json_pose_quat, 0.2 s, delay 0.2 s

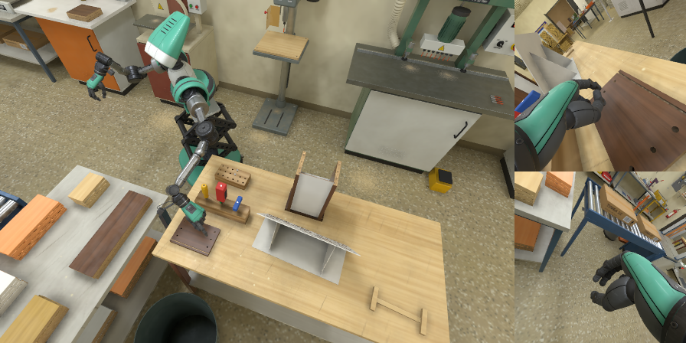R 537 -82 225, 4 0 -100, 95 31 3, 16, tips 15 31 125, 24 62 126, 6 62 125, -10 40 66, -21 39 59. L 288 851 42, -9 18 -98, 46 -87 -20, 0, tips 33 -78 95, 29 -110 121, 6 -40 64, -10 -37 58, -22 -38 55. Base. Camera 312 1447 1209, -29 -53 -80, -89 45 3
{"right": {"position": [0.537, -0.082, 0.225], "rotation": [0.015, 0.586, 0.810, 0.010], "gripper": 0.016, "thumb": [0.015, 0.031, 0.125], "index": [0.024, 0.062, 0.126], "middle": [0.006, 0.062, 0.125], "ring": [-0.010, 0.040, 0.066], "little": [-0.021, 0.039, 0.059]}, "left": {"position": [0.288, 0.851, 0.042], "rotation": [0.099, -0.966, -0.239, 0.024], "gripper": 0.000, "thumb": [0.033, -0.078, 0.095], "index": [0.029, -0.110, 0.121], "middle": [0.006, -0.040, 0.064], "ring": [-0.010, -0.037, 0.058], "little": [-0.022, -0.038, 0.055]}, "base": [0.000, 0.000, 0.000]}

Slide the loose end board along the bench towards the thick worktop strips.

{"right": {"thumb": [0.015, 0.031, 0.124], "little": [-0.021, 0.039, 0.060]}, "left": {"position": [0.264, 0.897, 0.036], "rotation": [0.080, -0.964, -0.251, 0.023], "thumb": [0.032, -0.078, 0.095], "index": [0.029, -0.111, 0.121], "little": [-0.021, -0.038, 0.055]}, "base": [0.000, 0.000, -0.001]}
